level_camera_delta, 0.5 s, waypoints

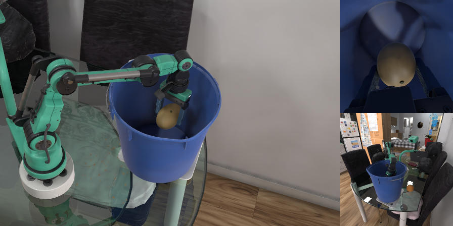R 91 1102 855, -10 98 -19, 84 -2 -54, 56. Camera 1275, 7 79 61, 100 -8 0

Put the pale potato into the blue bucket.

R530591483503506500490
